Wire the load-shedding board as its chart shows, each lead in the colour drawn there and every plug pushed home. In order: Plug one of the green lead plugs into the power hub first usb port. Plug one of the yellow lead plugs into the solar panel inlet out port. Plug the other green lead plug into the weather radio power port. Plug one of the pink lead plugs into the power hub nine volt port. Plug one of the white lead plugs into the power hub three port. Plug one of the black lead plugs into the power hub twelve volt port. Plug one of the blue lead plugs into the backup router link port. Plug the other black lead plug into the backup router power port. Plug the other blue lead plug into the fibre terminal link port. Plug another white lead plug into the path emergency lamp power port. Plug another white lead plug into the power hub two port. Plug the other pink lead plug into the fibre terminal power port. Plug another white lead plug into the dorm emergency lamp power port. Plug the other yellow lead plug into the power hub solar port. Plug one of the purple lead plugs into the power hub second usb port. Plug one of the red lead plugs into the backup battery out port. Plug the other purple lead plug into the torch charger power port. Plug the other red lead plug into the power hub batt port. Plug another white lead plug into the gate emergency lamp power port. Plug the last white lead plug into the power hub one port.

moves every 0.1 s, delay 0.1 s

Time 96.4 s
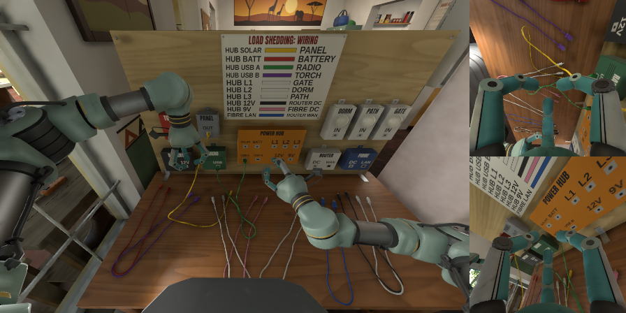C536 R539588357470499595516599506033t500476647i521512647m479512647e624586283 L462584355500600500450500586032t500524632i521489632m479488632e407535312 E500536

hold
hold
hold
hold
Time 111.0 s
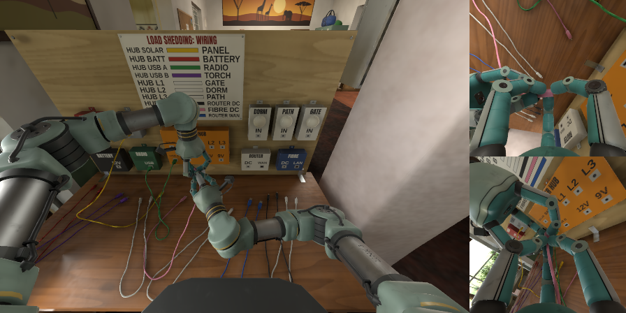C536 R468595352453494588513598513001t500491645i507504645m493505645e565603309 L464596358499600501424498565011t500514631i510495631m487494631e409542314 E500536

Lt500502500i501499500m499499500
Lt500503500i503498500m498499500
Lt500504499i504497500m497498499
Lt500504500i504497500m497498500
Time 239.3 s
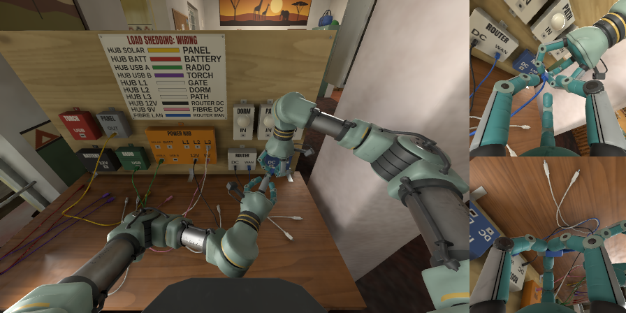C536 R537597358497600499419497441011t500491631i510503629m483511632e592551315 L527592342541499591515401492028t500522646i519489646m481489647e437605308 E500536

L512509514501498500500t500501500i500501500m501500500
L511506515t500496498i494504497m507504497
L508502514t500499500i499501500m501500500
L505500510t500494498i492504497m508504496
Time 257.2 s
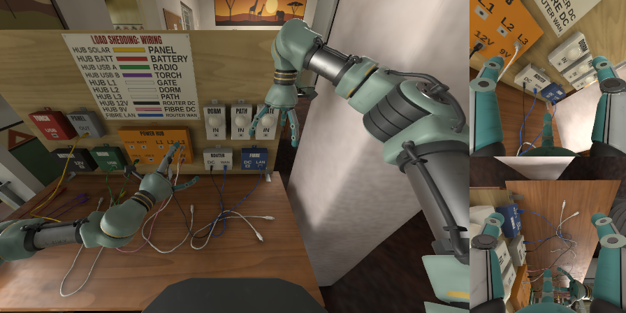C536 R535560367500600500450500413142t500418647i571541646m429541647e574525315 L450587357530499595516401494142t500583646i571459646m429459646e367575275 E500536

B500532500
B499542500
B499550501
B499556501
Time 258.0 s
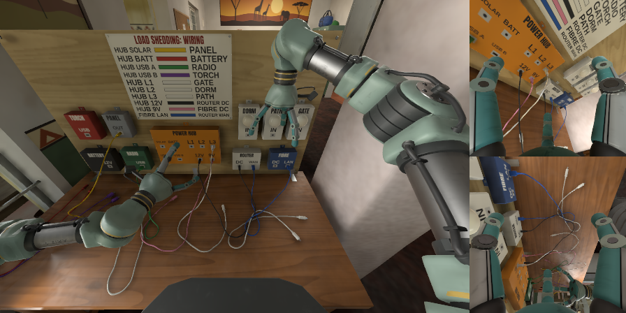C536 R535560367501600500450500413142t500418647i571541646m429541647e576525315 L450587357530499595516401494142t500582646i571459646m429459646e369575276 E500536

B499546501
B499537501
B500527500
B500516500
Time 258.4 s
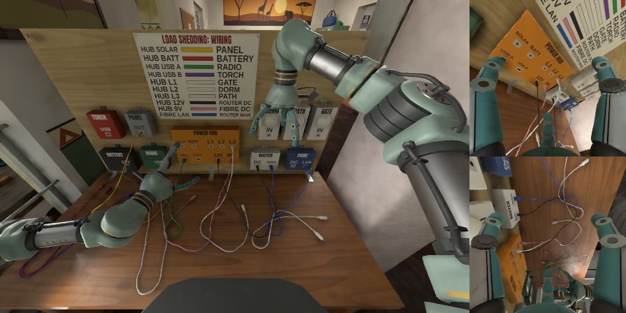C536 R536560367501600500450501413142t500418647i571541646m429541647e577525315 L451587357530499595516401494142t500582646i571459646m429459646e370575276 E500536

hold
hold
hold
hold
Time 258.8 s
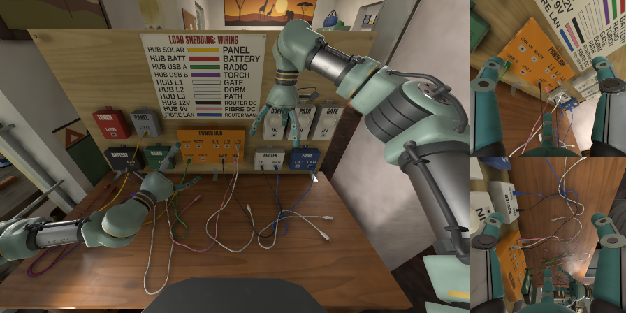C536 R536560367500600500450500413142t500418647i571541646m429541647e577525315 L451587357530499595516401494142t500582646i571459646m429459646e369575276 E500536

hold
hold
hold
hold
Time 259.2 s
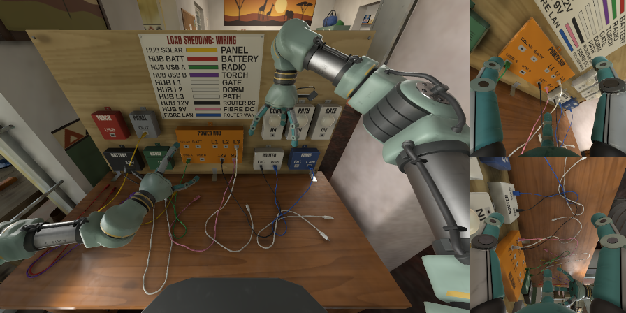C536 R535560367501600500450500413142t500418647i571541646m429541647e576525315 L450587357530499595516401494142t500582646i571459646m429459646e369575275 E500536

hold
R504502502505498499500t500507500i494496500m506497500 L501498504495498499500t500493500i494504500m506504500
R504505506510495498500t500512500i489494500m511494500 L499499509490495498500t500487500i489506500m511506500
R506510511517491497500t500511500i490494500m510494500 L498499516483491497500t500488500i490506500m510506500
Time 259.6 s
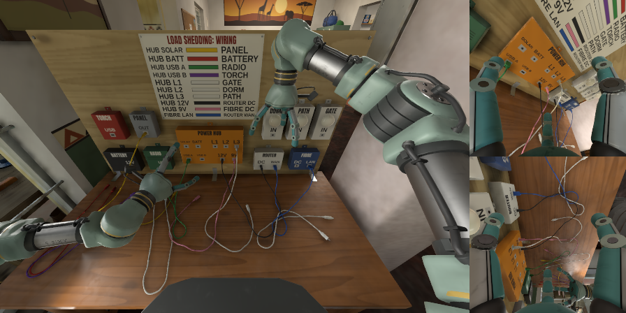C536 R535560368501600501450502413142t500419647i569540647m431540647e576525315 L450587358530501595516401496142t500581647i570460647m431460647e369574276 E500536

R509513515523489496500t500509500i490495500m510494500 L498500521477489496500t500491500i490506500m510506500
R512516517527487495500t500506500i490494500m510494500 L498500523473487495500t500494500i490506500m510506500
R513517516530485495500t500505500i490494500m510494500 L498500523470486495500t500495500i490506500m510506500
R513518513531485495500t500505499i490494500m510494500 L498500520469485494500t500495500i490506500m510506500
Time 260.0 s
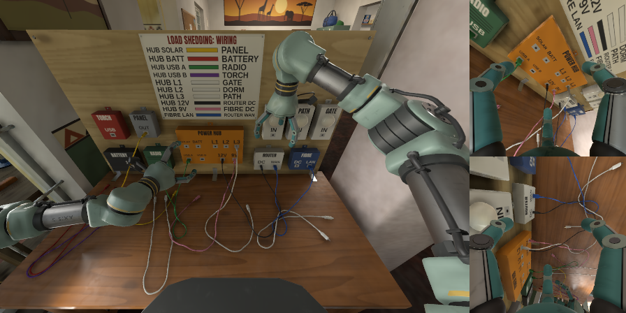C536 R538565374504597525462525411115t500433647i556532647m444532647e584535316 L449588365519522596510403521115t500567647i556468647m444468647e373569283 E500536

R512518510532485494500t500507499i490494500m510494500 L497500517468485494500t500493500i490506500m510506500
R513518506532485494500t500508500i490494500m510494500 L497501512468484494500t500492500i490506500m510506500
R513519501532485494500t500509500i490494500m510494500 L496501507467484494500t500491500i490506498m510506498
R513519495532485494500t500509500i490494500m510494500e532570476 L496501501467485494500t500491500i490506494m510506494
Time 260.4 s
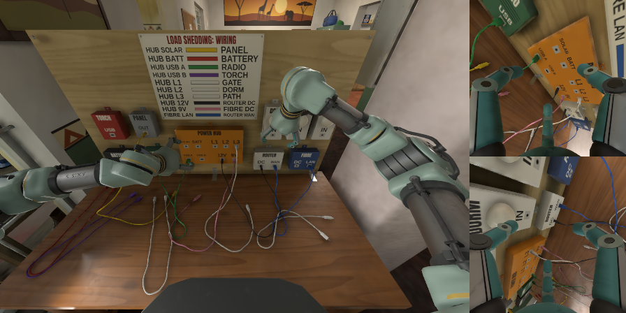C536 R542572379502578563483562423088t500442647i543524647m457524647e598560312 L446590372504558581494419559088t500558647i543476647m458476647e381556296 E500536

R513519489532485494500t500509500i489494500m511494500e534569468 L497501496468485494500t500491500i490506490m511506490
R513519481532485494500t500509500i489494500m511494500 L497501488468485494500t500492500i489506488m511506488
R513519474532485494500t500512500i489494500m511494500 L496501481468485494500t500489494i490506491m510505491
R513519466532484494500t500512500i489494500m511494500 L495502473468485494500t500488490i490505495m509505495
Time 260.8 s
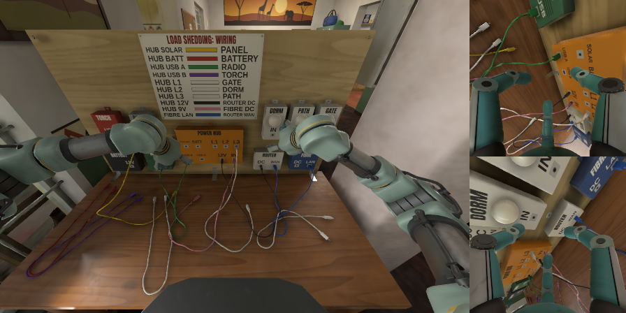C536 R545578377494554584498584446065t500452647i532518647m468518647e607577303 L445592370498582558479443580063t500548647i531483637m470483637e386548300 E500536

R512519461532484494500t500512500i495497500m505497500 L495502468468485494500t500488488i492504498m507504498
R511518460530485494500t500512500i495497500m505497500 L495502467470485494500t500488491i495503500m505503500
R509516463527487494500t500512500 L495502469473487495500t500490495
R507513470522489495500t500502500i495497499m505497499 L496502475478490496500t500493498
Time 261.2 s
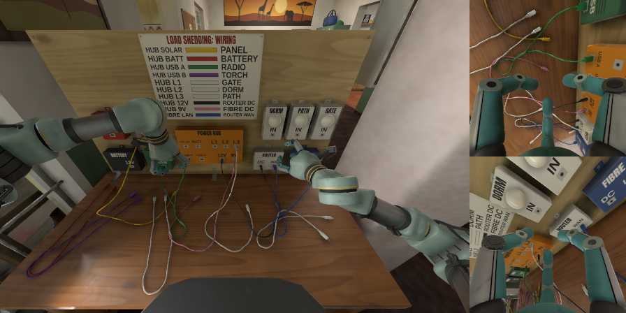C536 R550584364479517596512598485040t500469647i522513647m478513647e625593276 L443593359497598519459481589036t500531634i520488633m479488633e390539302 E500536

R505510478517491497500t500504498i491495497m509495497 L496501482483492497500t500495499
R502506486510494498500t500502499i498499499m502499499 L498500489490495498500t500505502i498501499m501501499
Rt500507498i496498498m504498498 L499500494495498499500t500501500i494503497m506503497
Rt500501501i505503501m495503501 Lt500497500i500499500m499500500
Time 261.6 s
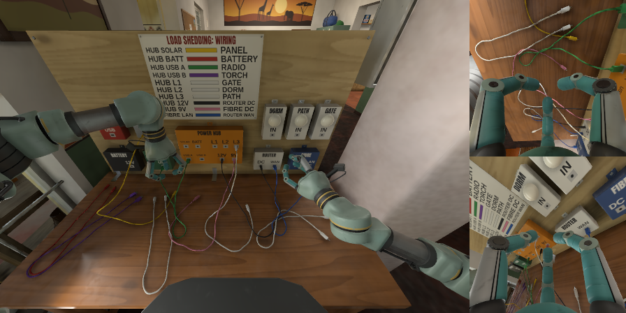C536 R551587357470501595516599504027t500474646i517509645m483509645e630595266 L442594353500600501450499587032t500528634i519489632m481489632e391537303 E500536

R500499499501500500500t500499500i501501500m499501500 Li502499501m499499501
Rt500500502i504502502m496502502 Lt500496499
Rt500501501
Ri502501501m498501501
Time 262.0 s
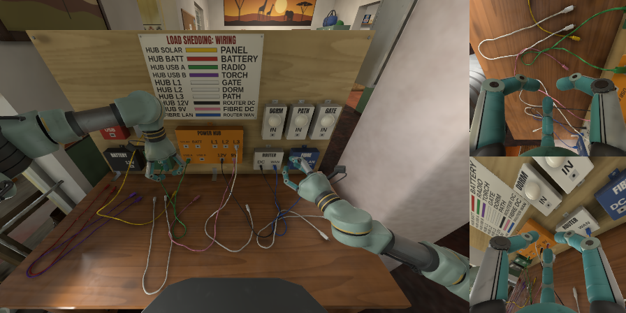C536 R551588357469500595516599505030t500475646i519511646m481511646e630596266 L442594352500600500450500587030t500523633i520489633m481489633e392537303 E500536

L505500500
L514504501500499500500
L527509502500497500500e520499514
L540514502500496500500e528501519
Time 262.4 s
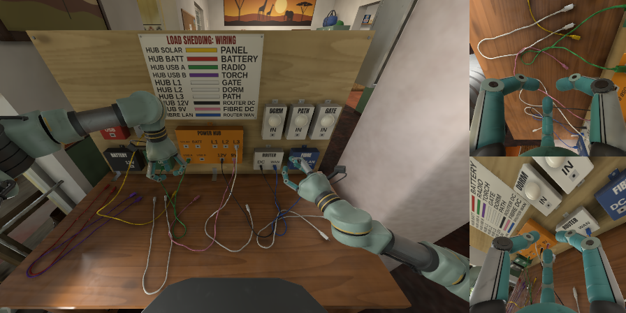C536 R551588357469500595516599506032t500476647i521512647m480512647e630596266 L445595353500600500450500587030t500523632i520489633m481489633e395538305 E500536

L550517503500495500500
L557519504500494500500
L560520504500494500500
L561521504501494500500
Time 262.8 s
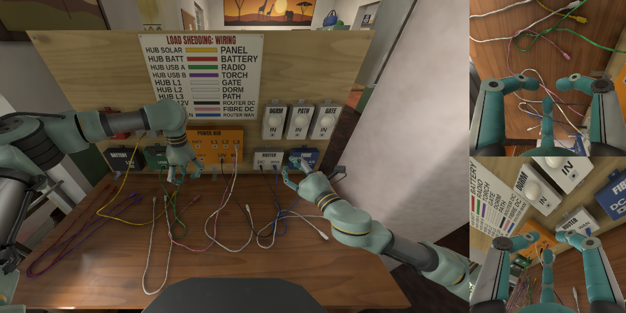C536 R551588357469500595516599505032t500476647i521512647m479512647e630596266 L461602354500600499445500583030t500523632i520489633m481489633e408539313 E500536

L560521504501494500500
L560521504501494499500
L560521504501494499500
L561521504501494499500
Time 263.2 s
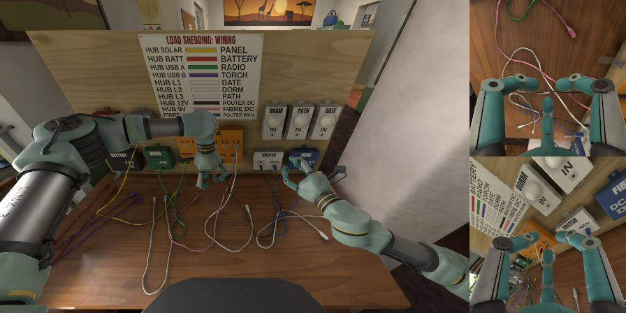C536 R551588357469500595516599505032t500476647i521512647m479512647e629596266 L482609356499600500439500579030t500523632i520489633m481489633e426543320 E500536

L561521504500494500500
L561521504500494500500
L558524504501494499500
L553530503501495499500
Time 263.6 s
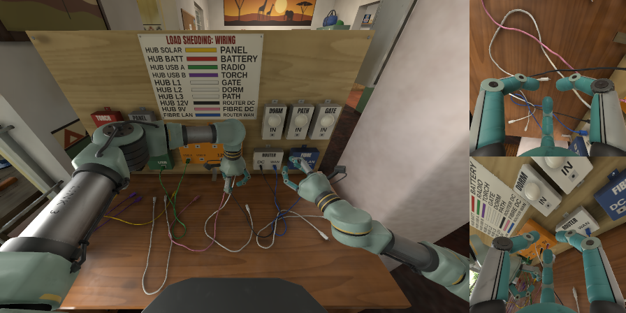C536 R551588357469500595516599505032t500476647i521512647m479512647e629596266 L501616358499600499434500575030t500523632i520489633m481489633e441547322 E500536

L540538502501496499500
L524545500
L509544500e517532497
L502537499e509526497
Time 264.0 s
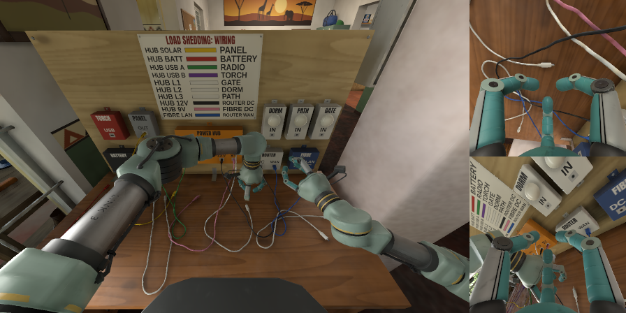C536 R551588357469500595516599505032t500476647i521512647m479512647e629596266 L517631359500600499430500571030t500523632i520489633m481489633e458560322 E500536

L499524499e506517498
L499512498e505509499
hold
hold
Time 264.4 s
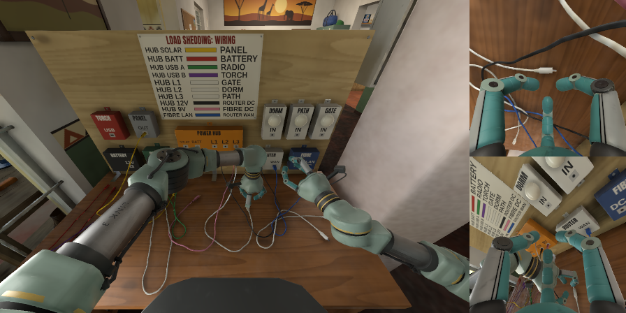C536 R551588357469500595516599505032t500476647i521512647m479512647e629596266 L517639359500600500430500571030t500523632i520489633m481489633e459563322 E500536

hold
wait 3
L498498499
hold
hold
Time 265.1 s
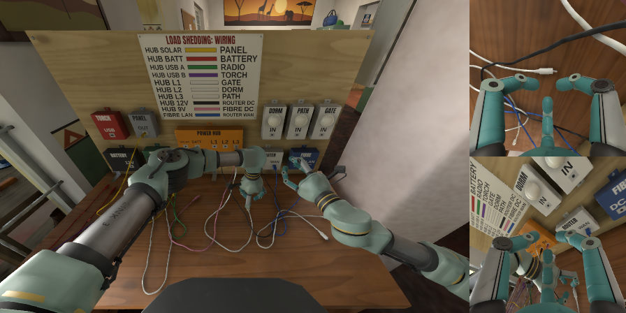C536 R551588357469500595516599505032t500476647i521512647m479512647e629596266 L517639359500600500430500571030t500523632i520489633m481489633e459563322 E500536

hold
L495505498
L492513497500499500500
L489521496
L489524497
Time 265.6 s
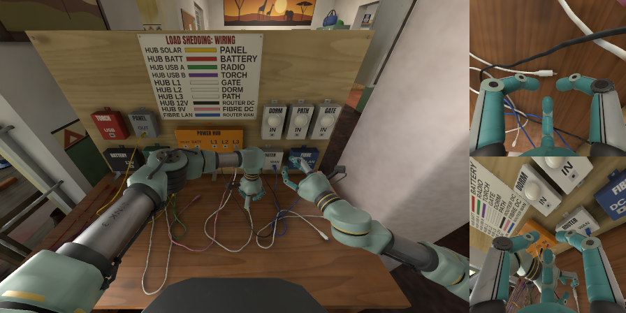C536 R551588357469500595516599506032t500476647i521512647m479512647e629596266 L515642359500600500430500571030t500523632i520489633m481489633e457565322 E500536

L491522497500499500500
L494519498
L497514498
L499511499
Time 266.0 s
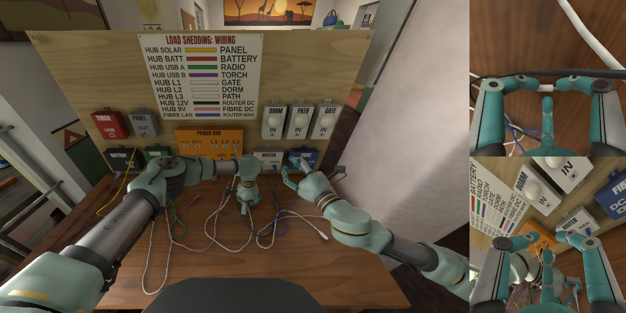C536 R551588357469500595516599505032t500476647i521512647m479512647e629596266 L513650358500600500429500570030t500523632i520489633m481489633e457570321 E500536

hold
hold
L499501498m499500500
Lt500496500i496502500m503502500
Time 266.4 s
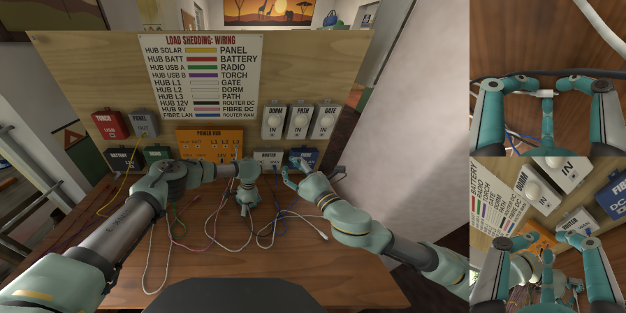C536 R551587357469500595516599506032t500476647i521512647m479512647e629596266 L513652359500600500429500570029t500523632i520489632m481489632e457571321 E500536

Lt500495500m504502500
hold
Lt500497501i496502501m504502501
Lt500497501i496502501m503502501
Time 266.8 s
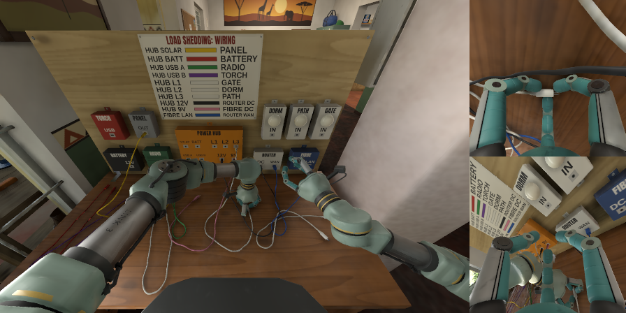C536 R551588357469500595516599505032t500476647i521512647m479512647e629596266 L513652359500600500429500570020t500518632i516491632m485491632e457571321 E500536

Lm503502501
Lt500496500i496502500m504503500
Lt500496500i500499500m499500500
Lt500498499i496502498m504502498
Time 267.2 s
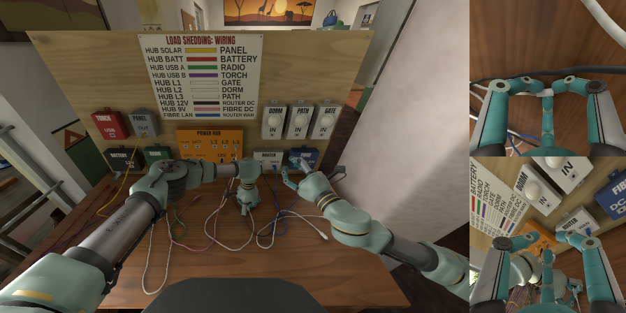C536 R551588357469500595516599506032t500476647i521512647m479512647e629596266 L513652359500600500429500570015t500515633i513493633m487492633e457571321 E500536

Lt500496497i493504496m507504496
Lt500494496i490506494m510507494
hold
Lm510506494
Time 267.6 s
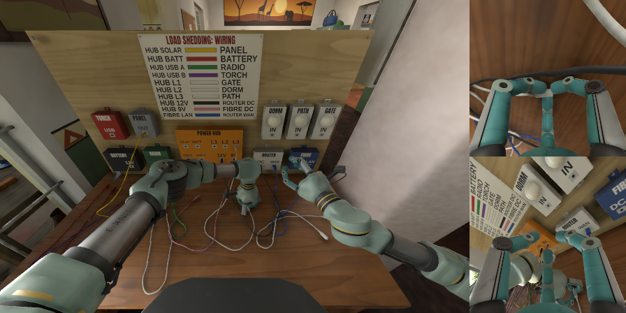C536 R551588357469500595516599505032t500476647i521512647m479512647e629596266 L513652359500600500429500570010t500513632i510496631m487492632e457571321 E500536

hold
hold
L498495498
R497498499 L498488498
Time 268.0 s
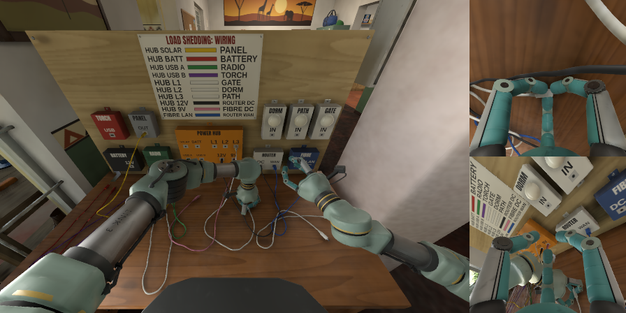C536 R551588357469500595516599506032t500476647i521512647m479512647e629596266 L513652359500600500429500570010t500513632i510497630m487492632e457571321 E500536

R490498497 L498476499i494501497m509506495
R479497495500499500500 L499465499t500497498i495500498m507505496
R465497492 L498452499501499500500
R454496490500498500500 L496442498501498500500
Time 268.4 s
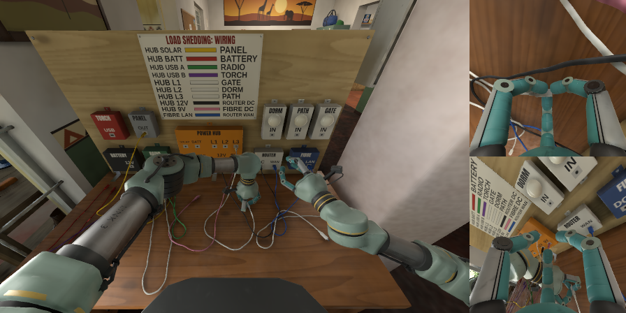C536 R545587356469500595516599505032t500476647i521512647m479512647e625599269 L513642359500600500429500570010t500513632i510497631m488491632e455565322 E500536

R446496488500497500500 L487437499
R441496487500497500500 L476438498500498500500e476455501
R438496486500497500500 L463444498500498500500t500496498i494500497m508506495
R437496486500497500500 L452451498500498501500t500495497i493501496m509507494
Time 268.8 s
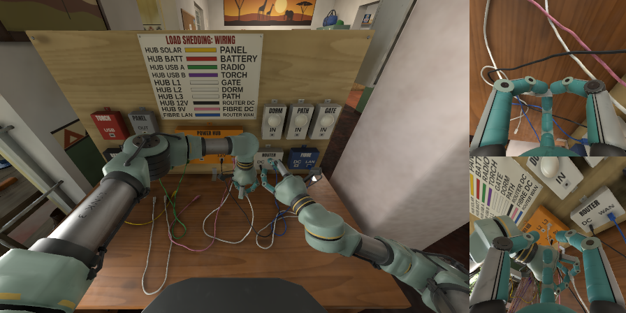C536 R526587352466500594516599506032t500476647i521512647m479512647e610609280 L506621358500600502427499568010t500513632i510497631m488492632e446549323 E500536

R437495486500497500500 L445458498500498501500m510507494
R438496486500497499500 L441463499500498501500
R438496486500497499500 L439466499500498500500t500495497
R438496487500497500500 L439467498500498500500t500496498i494500497m509506495
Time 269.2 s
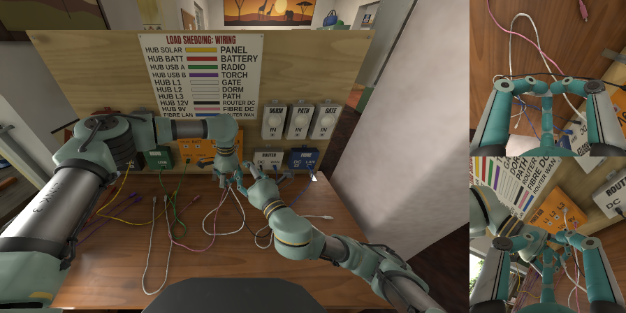C536 R505586348462500593516598506032t500476647i521512647m479512647e589618289 L487608358499600502425498567009t500513632i510497631m488492633e429540320 E500536

R438497487500497500500 L442469498501498500500t500497498i495499497m507506495
R439499487500497500500 L446471498
R445505489 L457477498500499501500
R453512493500498500500 L468482499500499501500
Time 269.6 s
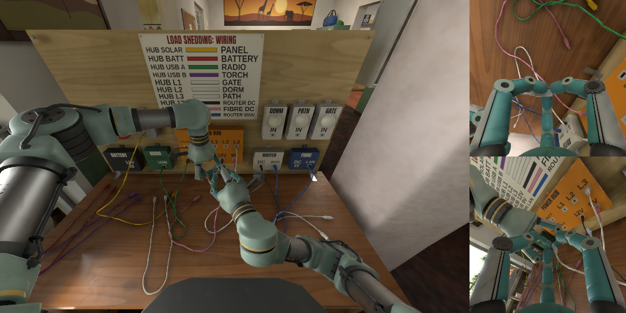C536 R487585344460500591516598507032t500476647i521512647m479512647e572622292 L471599358500600503424498565009t500513632i510497631m488492633e416535315 E500536

R466517496 L482490499
R478517499
R489511499
R496505499
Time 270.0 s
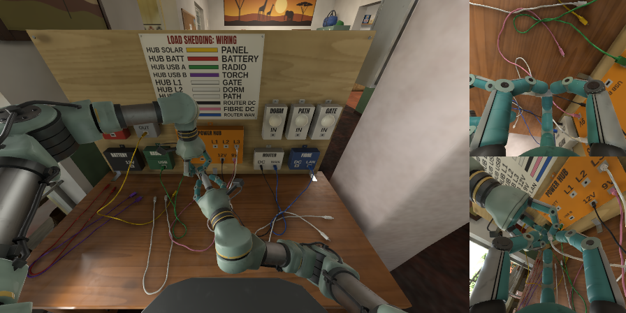C536 R475591343458500591516598507032t500476647i521512647m479512647e561625291 L464596358499600503424497565009t500513632i510497631m488492633e410533312 E500536

hold
L501498498
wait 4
R502498499 L503499499
hold
